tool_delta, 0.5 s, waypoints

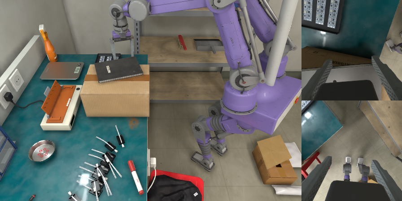R 65 444 1215, 0 100 0, 70 0 71, 80. L -135 600 932, 0 100 0, 95 0 31, 80. Camera 764, 0 70 71, 100 -1 0

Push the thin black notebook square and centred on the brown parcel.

R500500500 L458507499500500520500
